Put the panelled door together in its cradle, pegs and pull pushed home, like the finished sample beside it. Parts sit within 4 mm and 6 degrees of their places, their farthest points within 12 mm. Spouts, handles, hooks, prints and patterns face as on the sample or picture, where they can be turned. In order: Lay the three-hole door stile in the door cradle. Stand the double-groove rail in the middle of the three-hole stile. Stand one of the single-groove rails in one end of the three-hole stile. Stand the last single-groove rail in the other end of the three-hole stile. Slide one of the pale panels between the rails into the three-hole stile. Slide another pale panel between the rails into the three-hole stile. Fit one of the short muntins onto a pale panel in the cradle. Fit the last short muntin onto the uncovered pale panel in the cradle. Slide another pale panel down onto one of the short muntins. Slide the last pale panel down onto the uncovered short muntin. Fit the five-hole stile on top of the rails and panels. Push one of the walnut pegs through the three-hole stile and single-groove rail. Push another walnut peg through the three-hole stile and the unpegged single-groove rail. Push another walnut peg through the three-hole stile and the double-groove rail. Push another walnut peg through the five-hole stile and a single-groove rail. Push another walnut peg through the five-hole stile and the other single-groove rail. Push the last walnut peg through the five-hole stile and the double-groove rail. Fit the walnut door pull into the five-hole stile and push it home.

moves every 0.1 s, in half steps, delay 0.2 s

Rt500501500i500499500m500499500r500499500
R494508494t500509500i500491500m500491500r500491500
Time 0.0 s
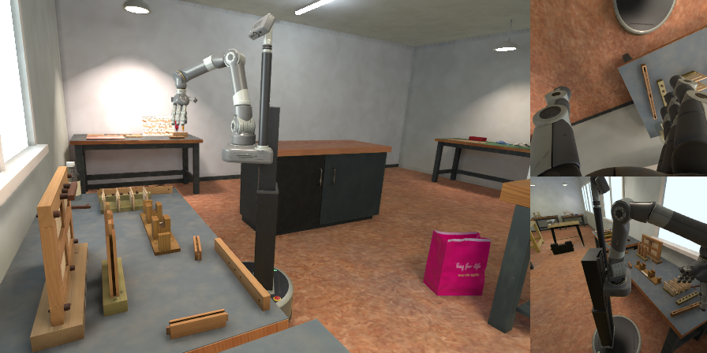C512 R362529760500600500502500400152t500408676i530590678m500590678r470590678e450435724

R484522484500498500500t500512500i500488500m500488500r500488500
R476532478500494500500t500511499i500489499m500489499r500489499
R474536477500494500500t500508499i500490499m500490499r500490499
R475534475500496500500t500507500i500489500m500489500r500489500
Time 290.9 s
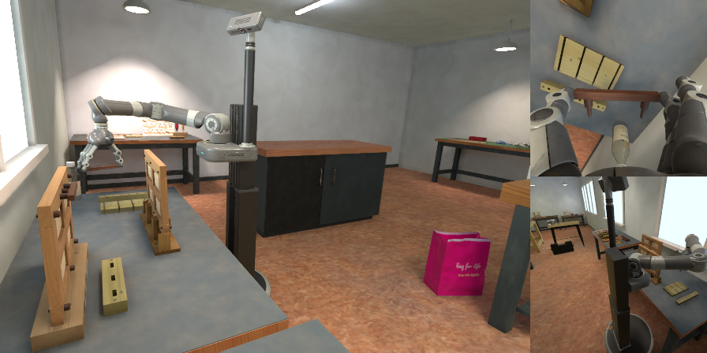C512 R303578620499600499438498421138t500416676i530598675m500577679r470595676e338512714

R582434479501470498500
R585436478501470498500
R586440476499472497500e509460484
R586444476500472496500e506468481
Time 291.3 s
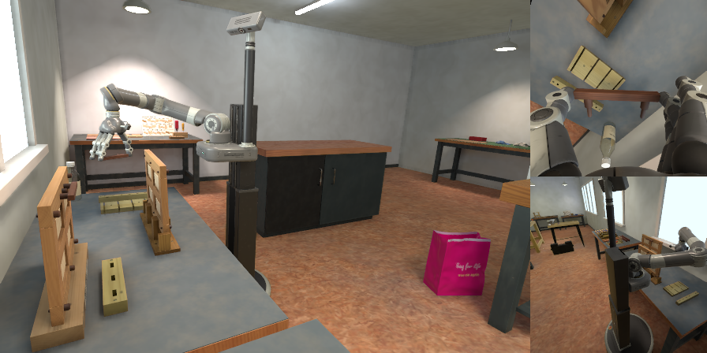C512 R323561616500600499461499408138t500416676i530598675m500577679r470595676e340502713

R588448477502470496500e506466476
R591452474501470498500e506466472
R595458472499470497500
R596466475499470497500
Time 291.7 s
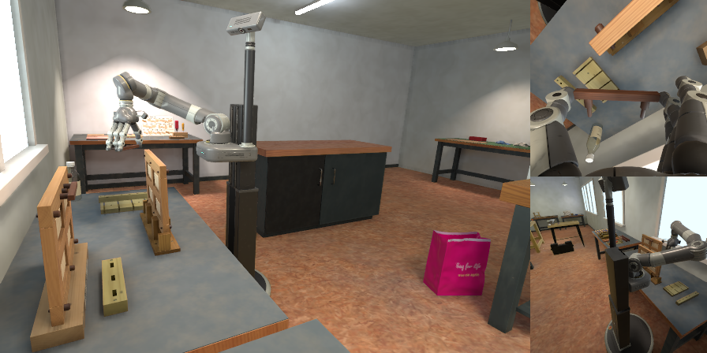C512 R342549611501600499482499402138t500416676i530598675m500577679r470595676e342494709

R598474474501472498500
R600480470501472498500
R600490468499472497500e499492443
R598500467499472497500e497502435
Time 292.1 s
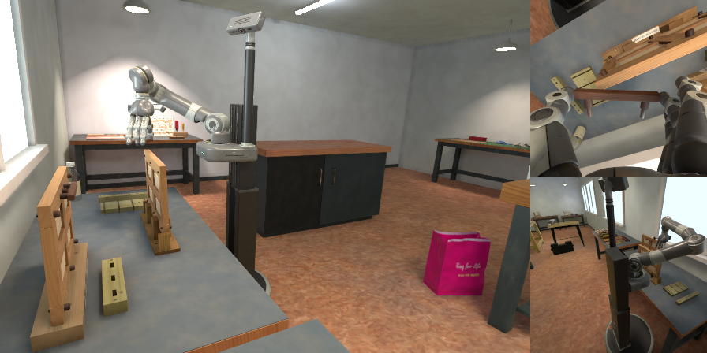C512 R364541605501600499505499400138t500416676i530598675m500577679r470595676e343486701

R594512465499474497500e499504427
R593522459499474497500e498512419
R584538455498474499500e498524412
R571550450500476500500e499534410
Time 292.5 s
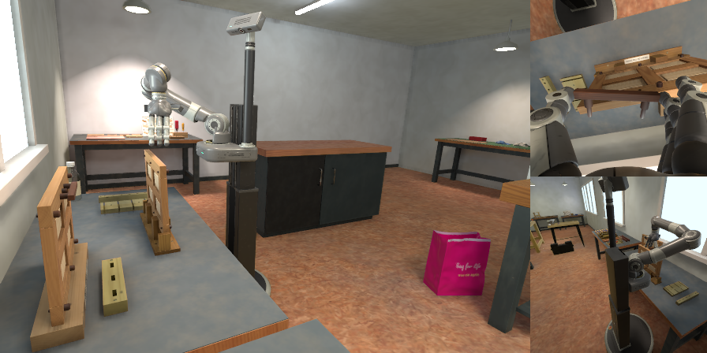C512 R386541598502600500526499403138t500416676i530598675m500577679r470595676e344485687

R551556448499480497500
R529556450499484497500
R504542459498490499500
R488524471
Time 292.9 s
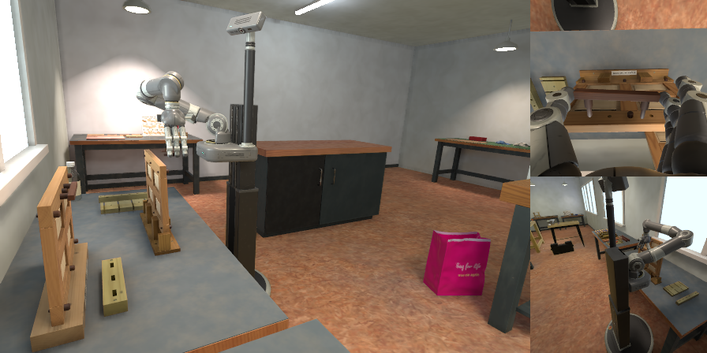C512 R402551587502600501544500410138t500416676i530598675m500577679r470595676e344491667

R487510486
hold
hold
Rt500517504i500499500m500477503r500499500
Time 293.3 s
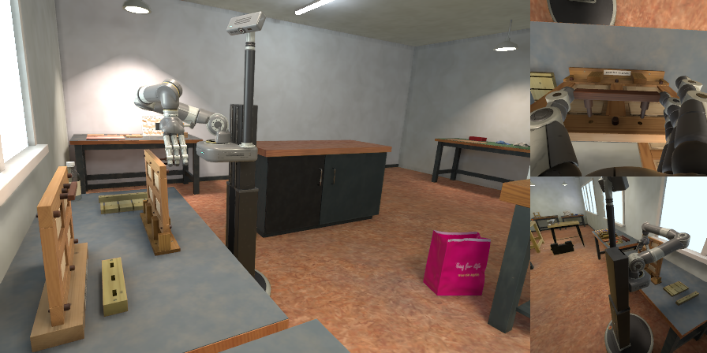C512 R402558580503600501548499412138t500416676i530598675m500577679r470595676e344497660

R498500499
R489500494498498499500
R481502492i500498501
R481502492
